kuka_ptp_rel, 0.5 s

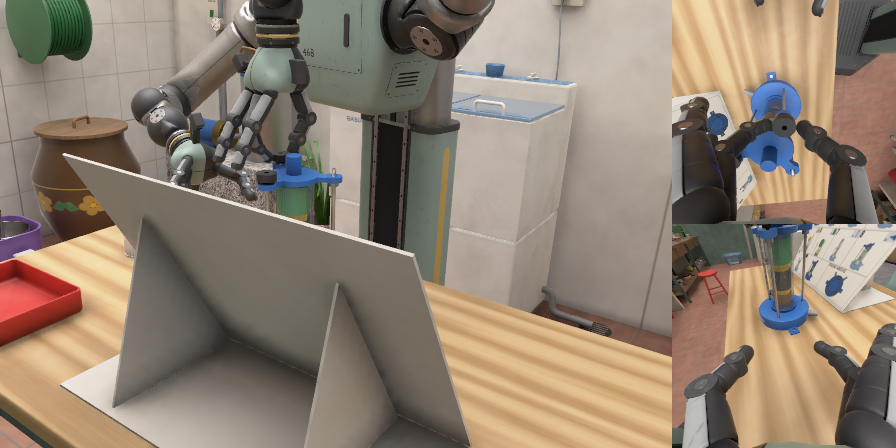R joints 35 38 -53 117 -43 -1 140, 433 92 95, 6 94 -35, 100 -6 0, 70, tips 0 -45 145, 23 101 130, 0 43 147, -23 102 129. L joints -40 134 54 125 -74 28 162, 430 244 209, -1 0 -100, -100 0 1, 27, tips 0 24 145, 23 -87 141, 0 -21 146, -23 -87 141. Torso joints 648. Camera 969 978 438, -62 -70 -35, -75 66 2

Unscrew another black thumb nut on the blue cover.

L: PTP_REL {A1 2.11, A2 1.22, A3 -2.81, A4 0.42, A5 2.32, A6 0.41, A7 -47.33}
L: GRIP(31.8)
L: SET_thumb({thumb_x 0.0, thumb_y -0.8, thumb_z -1.0})
L: SET_index({index_x 0.0, index_y -13.3, index_z -9.3})
L: SET_middle({middle_x 0.0, middle_y -1.2, middle_z 0.9})
L: SET_ring({ring_x 0.0, ring_y -13.7, ring_z -10.5})
